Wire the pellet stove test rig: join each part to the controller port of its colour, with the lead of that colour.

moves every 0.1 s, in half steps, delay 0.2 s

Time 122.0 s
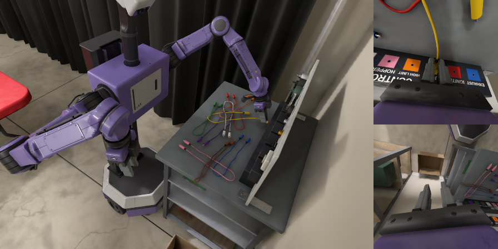C546 R475655343515599497519500598027e395645345 L628711464538589476552500585012e555617525

L527500485497500495500
R504502498 L523500487
hold
hold
L523500487
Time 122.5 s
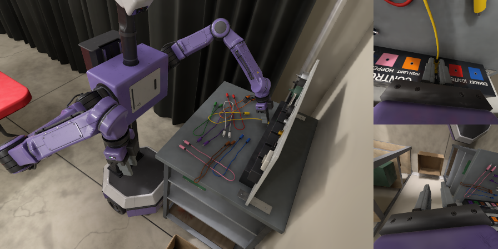C546 R474655344516599497519500598027e395645345 L630711463538590477553500585012e556618524

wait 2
L509498495498500496500
L499498502e493494512
L496498502498500499500e492492514
L496498502e496496512
L496498502e498498506
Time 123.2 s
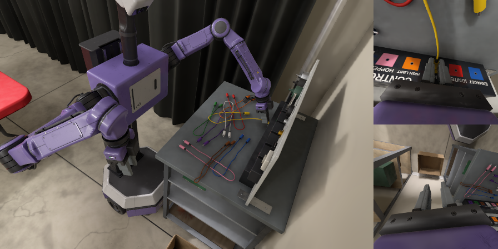C546 R475655343515599497519500598027e395645345 L630711463538590477553500585012e556618524

Le499500504
hold
R500500500 L496498502
L496498502500500500515
hold
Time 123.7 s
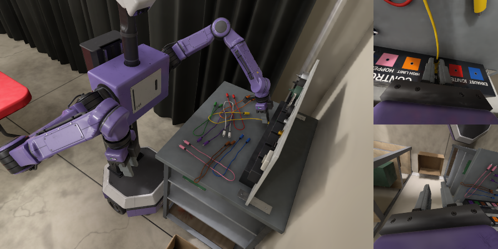C546 R475655343515599497519500598027e395645345 L630711463538589476553500585012e556618525

hold
hold
L498496499
L488478506500498500500
L473456509499492502500
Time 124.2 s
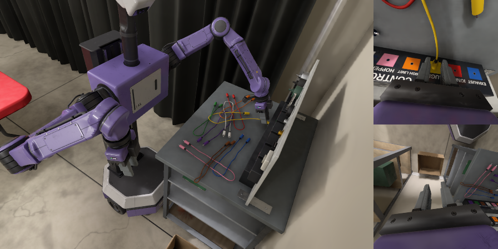C546 R475655343515599497519500598027e395645345 L629711464538589476553500585027e555617525

L456432504499470504500
L447420486499444512500
L453436456499412517500e452428386
L460462425500388523500e464454342
L453482402500372523500
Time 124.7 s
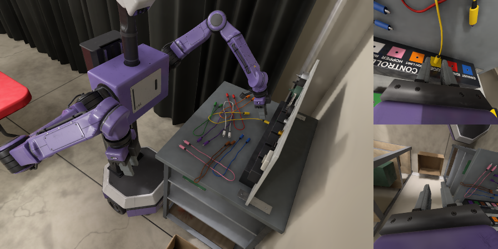C546 R475655344515599497519500598027e396645345 L623701464539590482538502592027e550610524

L438492388501364518500
L421494387505366504500
L412500392511374493500e429532312
L420516414516398487500e440546346
L438534436514426488500
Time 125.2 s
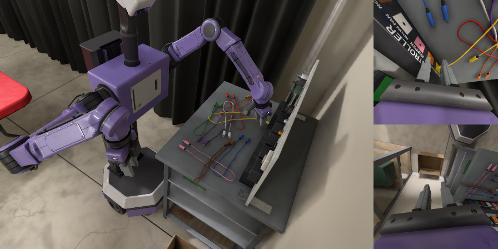C546 R475655343515599497519500598027e396645345 L613697446530594513457502590027e542604491

L463540463510454490500
L482536484
L492524494
L497514498
L498508499
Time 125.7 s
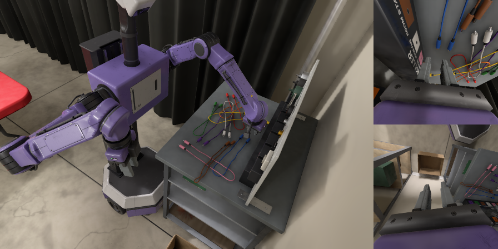C546 R475655343515599497519500598027e396645345 L603703436527591532424500565027e534613468

hold
hold
hold
hold
L495520496500496500500
L492542494500494500500
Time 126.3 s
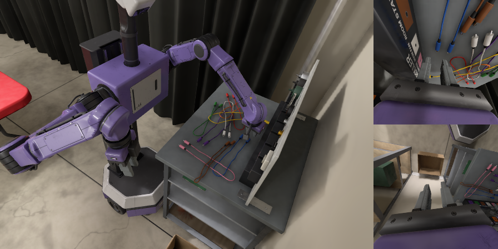C546 R475655343515599497519500598027e396645345 L603704436527591532424500565027e534613468

L489564491500492500500e515536478
L490574490500492500500e524540486
L493566492e525536491
L495552496e519528495
L498534499
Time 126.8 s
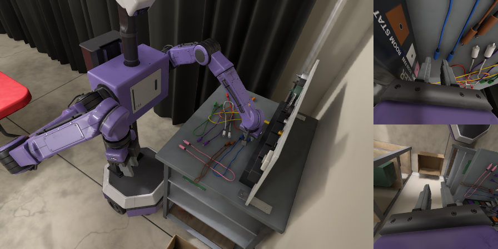C546 R475655343515599497519500598027e395645345 L601713434526591534421500562027e535617465

L500520500
hold
hold
hold
L499500502500500500473
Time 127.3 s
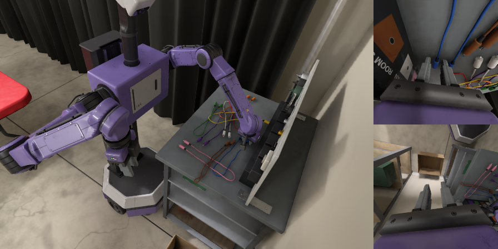C546 R475655343515599497519500598027e395645345 L601719434526591534421500561027e538621465

hold
hold
hold
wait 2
L495474506
L490444515500504500500
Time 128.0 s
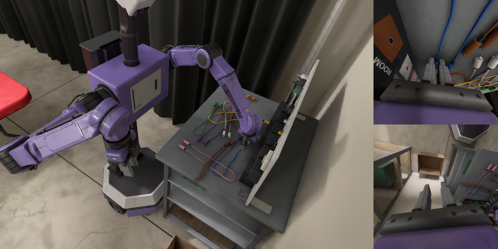C546 R475655343515599497519500598027e395645345 L601719434526591534421500561012e538621465

L493406535499514504500
L501384557498526509500e484404582
L523386587496546515500e503404619
L547404611494564518500e525418652
L568434630491578521500e544442677
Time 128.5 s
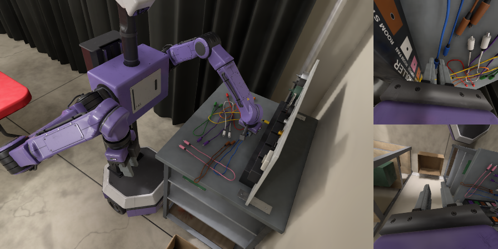C546 R475655343515599497519500598027e395645345 L600706439527591531426499567012e535612470

L579460639490588520500e553472695
L583482644488596516500e555500709
L580498647488600509500e547526718
L575512651488604499500
L569526651490604490500
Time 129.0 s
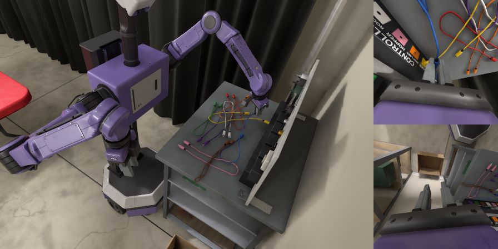C546 R475655343515599497519500598027e395645345 L614695464526596511470498595012e542601502

L568544643492604481500
L568560627494596475500e505618677
L566570590497576475500e512616624
L560570553499554479500
L547558522500532487500
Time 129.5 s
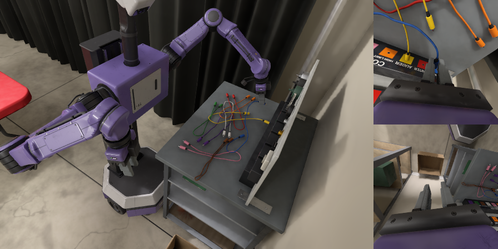C546 R475655343515599497519500598027e395645345 L627701491532593485535503593012e547614542

L535540504
L521524496
L512512497500502497500
hold
L503502500
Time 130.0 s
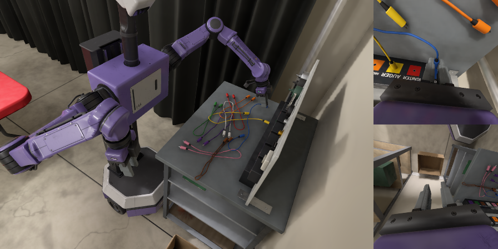C546 R475655343515599497519500598027e395645345 L635710495536591478553500585012e551628550

hold
hold
hold
L519500489
L535502479
L545502472
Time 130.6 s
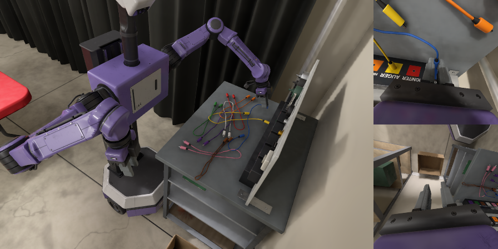C546 R475655343515599497519500598027e395645345 L636711495536590478553500585012e551628549

L544502471
L540500475
L535500479498500499500
L530500481497500498500
L526500483
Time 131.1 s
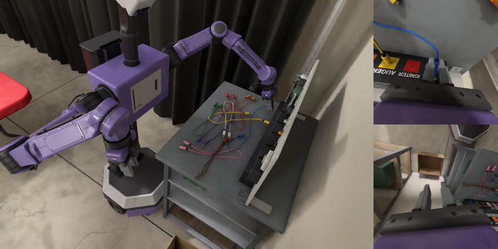C546 R475655343515599497519500598027e395645345 L643711490536591478553500585012e556629542

L525500484497500495500
L526500487
R505502497 L523500487
R502502497
hold
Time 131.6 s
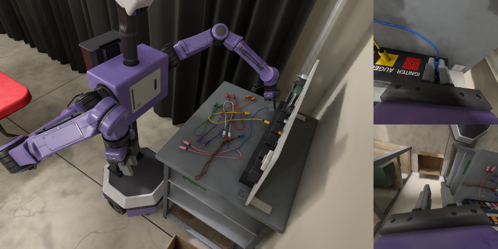C546 R475655344516599497519500598027e396645345 L646711489536591477553501585012e558631539

hold
hold
L507500495498500496500
L497500500500500497500
L496500502
L496500502498500499500
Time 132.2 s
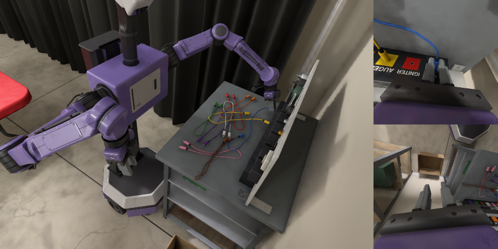C546 R474655343516599497519500598027e395645345 L646711489535591478553500585012e558631538

R501500498 L496500502
hold
hold
R502500501 L496498502500500500500
hold
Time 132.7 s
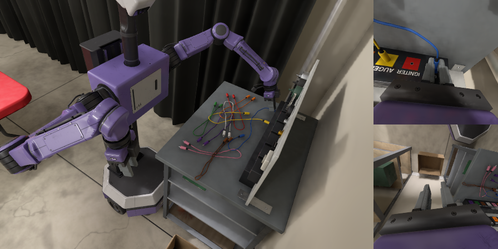C546 R475655343515599497519500598027e395645345 L646711489536590477553500585012e557630539

hold
hold
L495498503500500500515
R497498500 L496498502
hold
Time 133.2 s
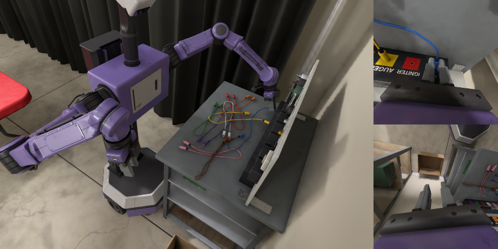C546 R475655343515599497519500598027e395645345 L646711489536590477553500585012e557630540

hold
L497498500
L485478506502498501500e488492519
L467454507502496501500
L442426495503484505500
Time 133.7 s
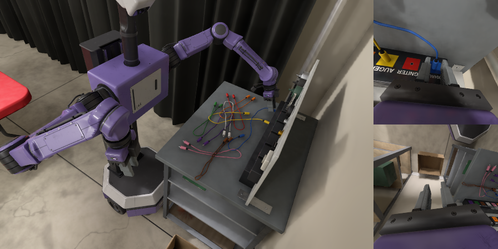C546 R475655343515599497519500598027e396645345 L645711489536590477553500585027e557630540

L421412471505470509500
L411424432506450512500
L407446399507436513500e471390388
L401470376505426509500e470394351
L395484369503422505500e460406334
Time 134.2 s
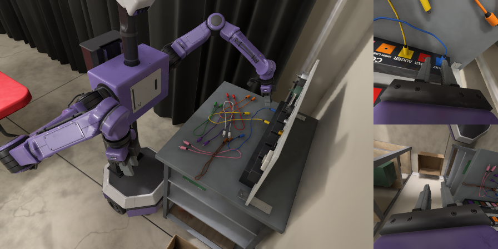C546 R475655343515599497519500598027e396645345 L633698485535592485539500592027e551619541

R500500500 L388492371503422500500e447418325
L381498376502424494500e432434324
L382506379500426490500e425454324
L387520385501430488500e424476331
L409536403500442490500
